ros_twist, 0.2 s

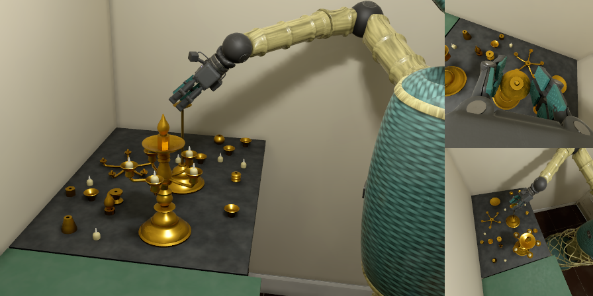R 796 -182 294, 67 25 -70, 35 -94 -1, 55. Camera 98 1031 772, 38 -83 -42, -90 -43 3

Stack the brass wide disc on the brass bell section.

twist: {linear: {x: 0.000, y: -0.001, z: -0.117}, angular: {x: 0.00, y: 0.00, z: 0.00}}
gripper: {position: 0.046}
